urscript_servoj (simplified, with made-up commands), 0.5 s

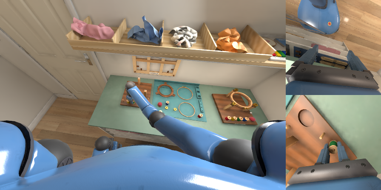R joints -34 35 56 0 -91 -18, 541 91 883, 0 0 -100, -78 62 0, 27. L joints -3 -46 136 0 -90 3, 161 212 877, 0 0 -100, 0 100 0, 94. Torso joints 752. Base. Camera 100 0 1665, 55 0 -84, 0 -100 0
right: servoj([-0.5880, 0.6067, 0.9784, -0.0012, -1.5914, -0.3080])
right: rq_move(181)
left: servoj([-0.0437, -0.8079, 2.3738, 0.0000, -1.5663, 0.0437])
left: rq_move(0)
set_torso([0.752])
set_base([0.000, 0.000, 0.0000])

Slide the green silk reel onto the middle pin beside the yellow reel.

right: servoj([-0.5878, 0.6135, 0.9406, -0.0009, -1.5607, -0.3082])
right: rq_move(207)
left: servoj([-0.0402, -0.8052, 2.3727, 0.0003, -1.5687, 0.0402])
